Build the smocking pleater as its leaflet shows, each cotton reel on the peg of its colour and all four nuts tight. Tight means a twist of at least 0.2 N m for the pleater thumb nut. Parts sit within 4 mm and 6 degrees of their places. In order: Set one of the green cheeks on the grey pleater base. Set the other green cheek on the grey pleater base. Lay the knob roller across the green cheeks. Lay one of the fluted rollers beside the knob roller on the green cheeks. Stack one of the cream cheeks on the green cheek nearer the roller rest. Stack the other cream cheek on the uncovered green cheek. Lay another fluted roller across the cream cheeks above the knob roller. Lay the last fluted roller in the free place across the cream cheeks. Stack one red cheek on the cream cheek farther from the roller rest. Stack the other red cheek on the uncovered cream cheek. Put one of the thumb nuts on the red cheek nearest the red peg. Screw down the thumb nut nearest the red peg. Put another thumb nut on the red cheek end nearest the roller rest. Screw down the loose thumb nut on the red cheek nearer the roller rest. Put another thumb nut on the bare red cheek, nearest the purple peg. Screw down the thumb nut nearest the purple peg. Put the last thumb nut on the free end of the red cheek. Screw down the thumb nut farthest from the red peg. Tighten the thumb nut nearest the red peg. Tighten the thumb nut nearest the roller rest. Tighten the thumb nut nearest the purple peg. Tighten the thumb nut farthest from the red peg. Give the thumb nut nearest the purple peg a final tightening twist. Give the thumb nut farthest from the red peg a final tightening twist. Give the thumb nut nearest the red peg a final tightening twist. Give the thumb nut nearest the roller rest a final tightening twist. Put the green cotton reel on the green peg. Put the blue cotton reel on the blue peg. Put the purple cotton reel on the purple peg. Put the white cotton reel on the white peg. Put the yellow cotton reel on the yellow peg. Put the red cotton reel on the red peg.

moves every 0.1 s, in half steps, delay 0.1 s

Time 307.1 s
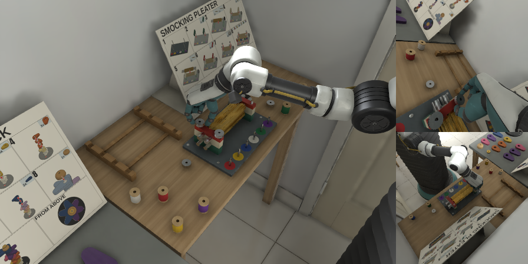C545 R507672431500600499401500511017t514525624i516569625m507545569r490542562l478540556e605629402

Rt486507500i513493500
Rt493509500i507492500
Rt502511500i499490499
Rt510514499i493486497
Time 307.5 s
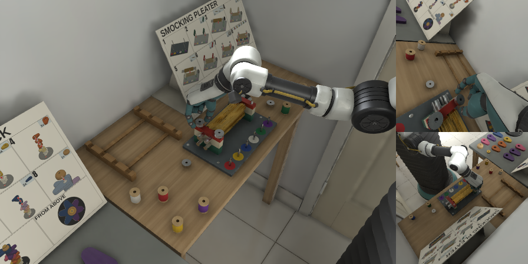C545 R506672431500600499401500511008t499531624i531563625m507545569r490542562l478540556e605629402

Rt512514498i493485495
Rt513509499i494489496
hold
Rt513509498i493489495
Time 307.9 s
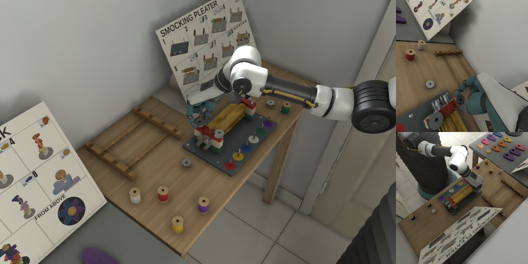C545 R506672431500600499401500510001t502536625i528559626m507545569r490542562l478540556e605629402

Rt513510497i493488495
Rt513512496i493487495
Rt512513495i494487495
Rt512515495
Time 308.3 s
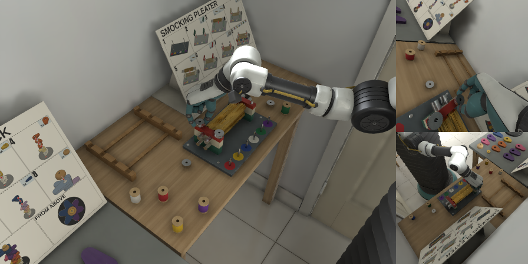C545 R506672431500600499401500510008t507531625i523563626m507545569r490542562l478540556e605629402

Ri497485495
Rt508516495
Rt502498499i498502499
Rt500495499i500504499
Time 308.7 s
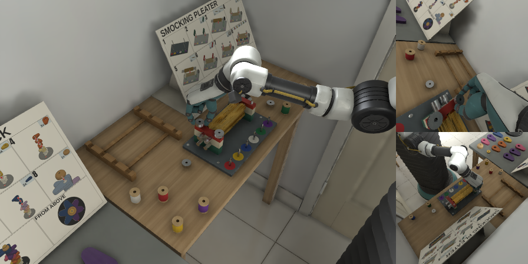C545 R506672431500600500401500510010t515530625i515565626m507545569r490542562l478540556e605629402

Rt498496500i501504500
Rt493498500i506502500
Rt487502500i511498500
R501496499t485506500i514494500
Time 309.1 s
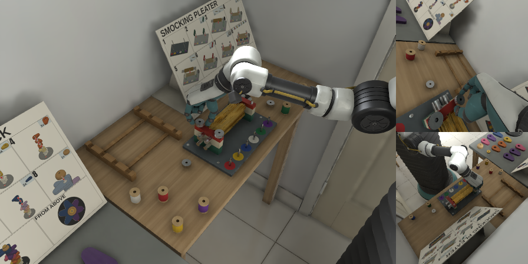C545 R507672431500600499401500510017t513525625i517569625m507545569r490542562l478540556e605629402

Rt490508500i510492500
Rt499510499i503491499
Rt507513499i495487497
Rt511515498i492485496
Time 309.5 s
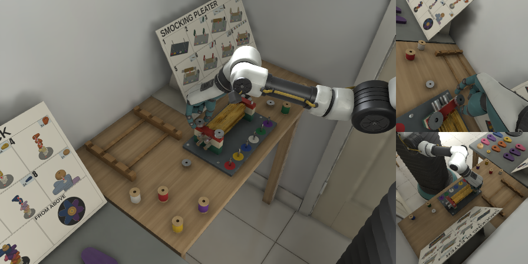C545 R506672431500600499401500511005t499533624i531561625m507545569r490542562l478540556e605629402

Rt513509500i494489497
Rt513509499i494490496
Rt513509498
Rt513511497i494489495
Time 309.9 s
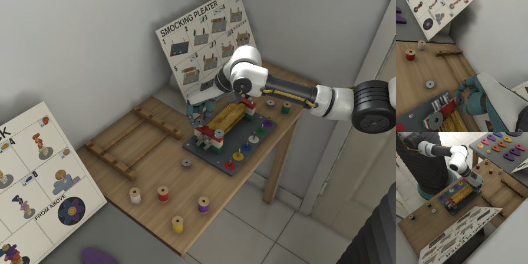C545 R506672431500600500401500510003t503534625i528560626m507545569r490542562l478540556e605629402

Rt512512496i493488495
Rt512513496i493487495
Rt512514495i494486495
hold
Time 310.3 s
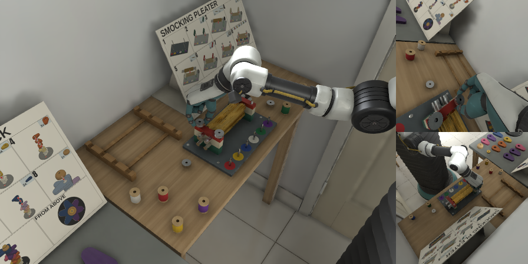C545 R506672431500600499401500510009t509531625i521564626m507545569r490542562l478540556e605629402

Rt509516494i498485495
Rt502499499i498501499
Rt501496500i499504500
Rt499495500i500504500
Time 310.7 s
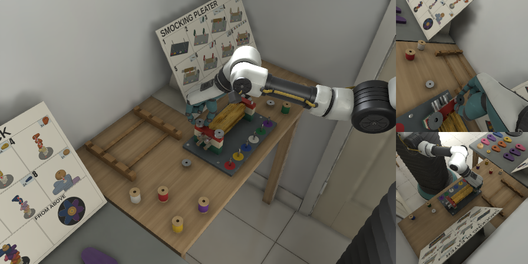C545 R506672431500600499401500510011t516529624i515566626m507545569r490542562l478540556e605629402

Rt496497500i504502500
Rt490501500i510499500
Rt486505500i514495500
Rt486508500i512493500
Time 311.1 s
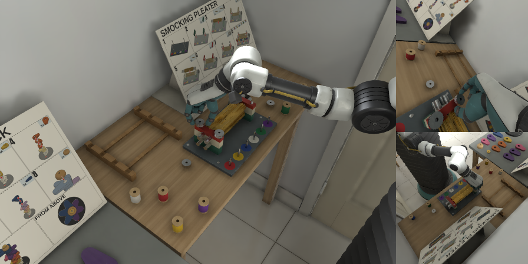C545 R507672431500600499401500511017t511525624i520569626m507545569r490542562l478540556e605629402

Rt494509499i505492499
Rt504512499i497489498
Rt511514498i493486496
Rt513509500i493488497
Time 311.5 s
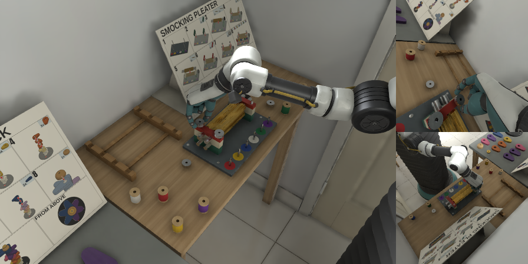C545 R507672431500600499401500511002t500535624i530560625m507545569r490542562l478540556e605629402

Rt513508499
Rt513509499i494489496
Rt512510497
Rt513511496i494488494
